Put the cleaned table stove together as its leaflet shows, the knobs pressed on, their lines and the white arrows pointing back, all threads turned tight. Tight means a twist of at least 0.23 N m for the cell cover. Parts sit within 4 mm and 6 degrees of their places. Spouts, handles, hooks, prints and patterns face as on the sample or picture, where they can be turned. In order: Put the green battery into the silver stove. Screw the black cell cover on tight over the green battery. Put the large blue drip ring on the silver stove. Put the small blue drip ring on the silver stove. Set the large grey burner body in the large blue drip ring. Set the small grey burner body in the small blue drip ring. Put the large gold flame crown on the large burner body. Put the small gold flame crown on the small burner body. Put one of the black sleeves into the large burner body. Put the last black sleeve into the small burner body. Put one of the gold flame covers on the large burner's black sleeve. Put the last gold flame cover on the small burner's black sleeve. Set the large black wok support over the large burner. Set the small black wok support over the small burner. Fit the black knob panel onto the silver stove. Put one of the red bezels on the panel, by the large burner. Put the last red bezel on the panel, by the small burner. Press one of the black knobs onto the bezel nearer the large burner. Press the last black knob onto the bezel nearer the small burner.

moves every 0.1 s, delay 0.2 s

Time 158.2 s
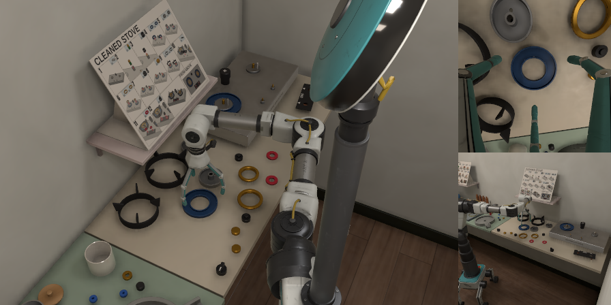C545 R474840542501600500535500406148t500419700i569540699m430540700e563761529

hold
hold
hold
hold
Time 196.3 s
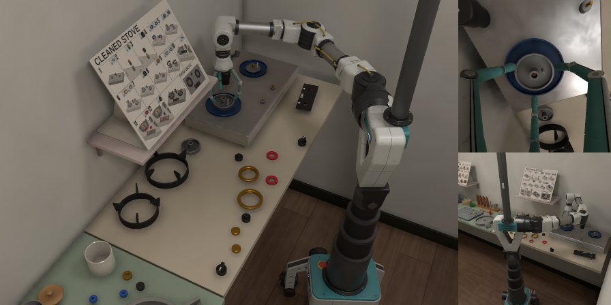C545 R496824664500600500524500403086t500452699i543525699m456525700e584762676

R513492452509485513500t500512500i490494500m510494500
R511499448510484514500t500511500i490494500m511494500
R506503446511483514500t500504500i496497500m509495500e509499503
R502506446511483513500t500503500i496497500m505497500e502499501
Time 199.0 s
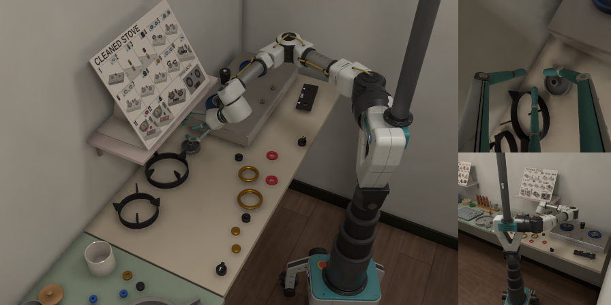C545 R461832617432564536557577471040t500473699i523513699m477513699e561766662

hold
hold
R501504498
R501511498500500501500
R501520497
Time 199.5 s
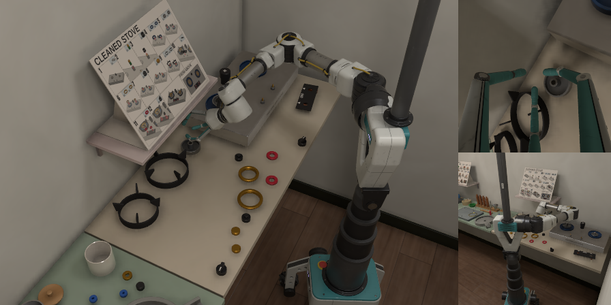C545 R461832617432564536557577471040t500473699i523513699m477513699e561766662

R501526498
R501526498
R502522499
R501514499
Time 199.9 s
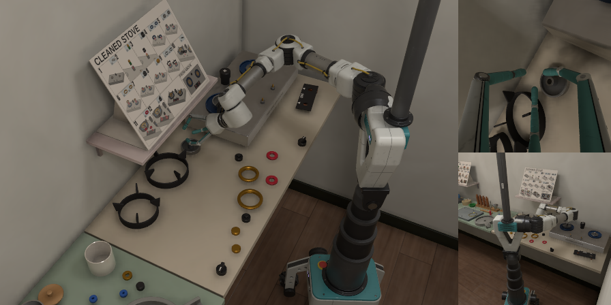C545 R461839617432564536557577470040t500473699i523513699m477513699e561769661

R501506499
hold
hold
hold
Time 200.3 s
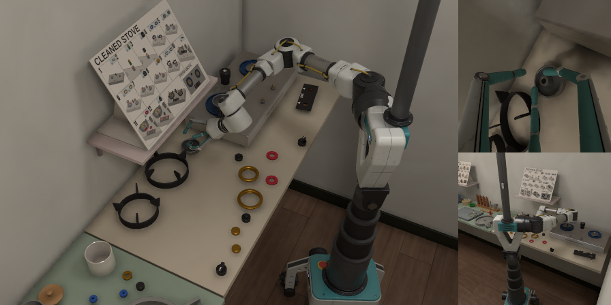C545 R461843617432564536557577471040t500473699i523513699m477513699e560771661

R501505499
R501511499499500499500
R501515500
R501515500
R501510499500500500500
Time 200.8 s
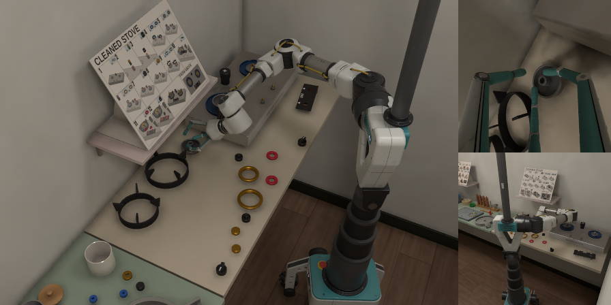C545 R461846617432564536557577470040t500473699i523513699m477513699e560772660

hold
hold
hold
hold
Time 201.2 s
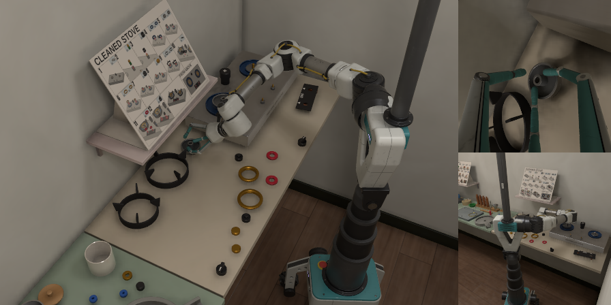C545 R461849617432565535557576470040t500473699i523513699m477513699e560774660

Rt500505500i496497500m504498500
Rt500511500i491495500m509495500
Rt500511500i491495500m509494500
Rt500503499i495497499m504497499
Rt500504497i491495496m509495496
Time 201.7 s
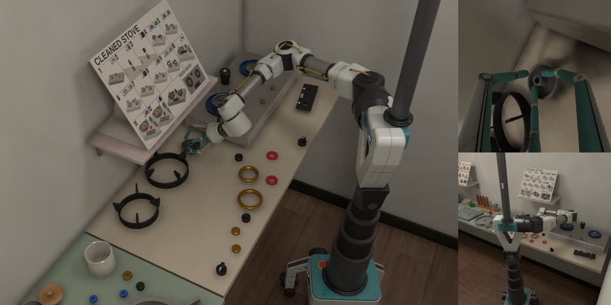C545 R461849617432565535557576470026t500482699i517510699m483510699e560774660

Rt500509496i484492494m515493494
Ri484492494m516493494
hold
Ri485496495
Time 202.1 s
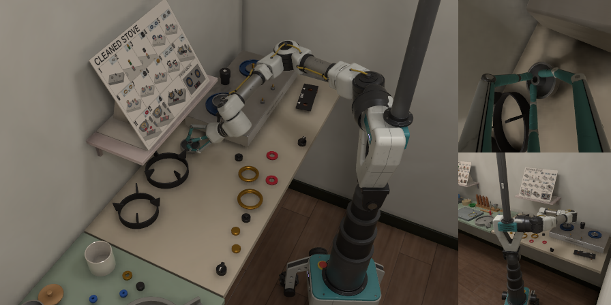C545 R461849617432565535557576470015t500491696i515505698m484505698e560774660

hold
R502496497e500495501
R504491494
R510489484
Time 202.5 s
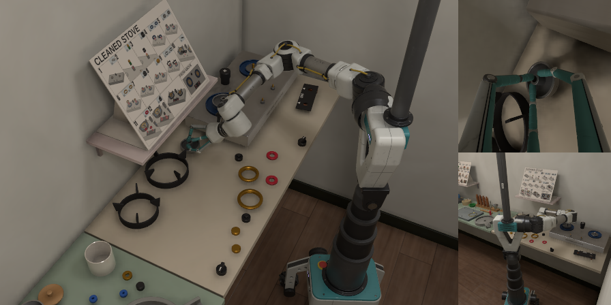C545 R461849617432565535557576470014t500492695i515504698m484504698e560774660

R519492470
R526495457
R531498448
R533498444
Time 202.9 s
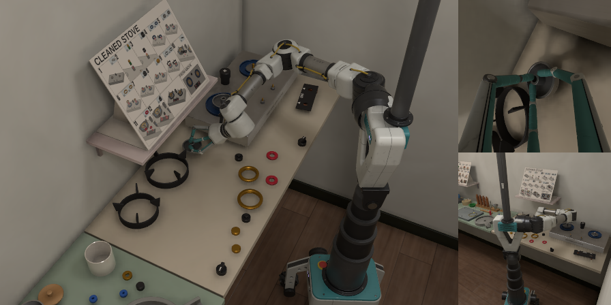C545 R465847611432565535557576470014t500492695i515504698m484504698e559773659

R534498443e475509471
R535499443e474510468
R535499442e470502462
R535499442e465490454
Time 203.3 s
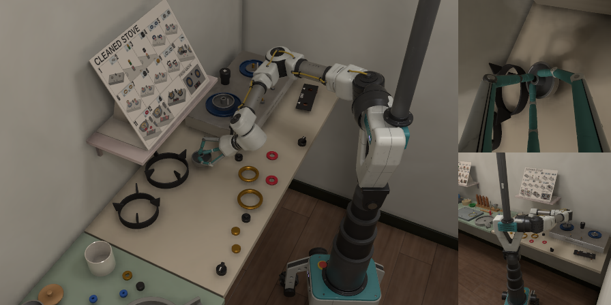C545 R475847594432564535557576470014t500492695i515504698m484504698e552776651

R535498442e462478447
R533499446e464474443
R530501451501500500500e468473442
R523505463e476477452
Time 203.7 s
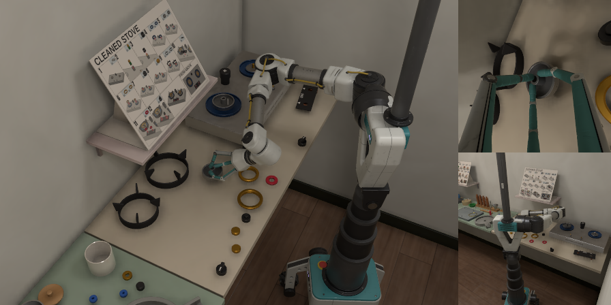C545 R486847575432564535557577470014t500492695i515504698m484504698e540774637

R514508478e486485468
R507508491e494492484
R503505498
hold
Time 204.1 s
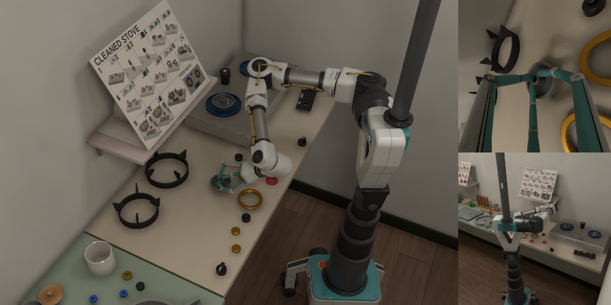C545 R493849564432564536557577471014t500492695i515504698m484504698e532767620

hold
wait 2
Rt500499500i487497496m513497496
Rt500493502i495502499m506502499
Rt500485504i504507501m497507501
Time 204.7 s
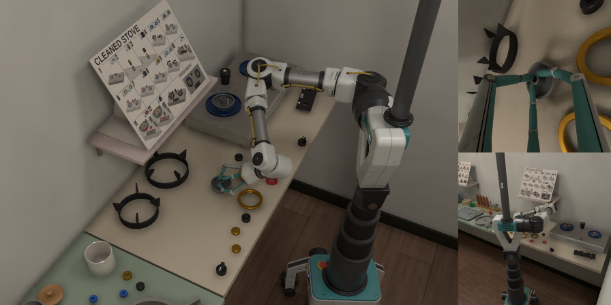C545 R493850564432564536557577470014t500492695i515504698m484504698e531766618

Rt500485503i507509501m494508501
Rt500491502i506507501m494507502
Ri504503501m496503501
R501498499i501501500
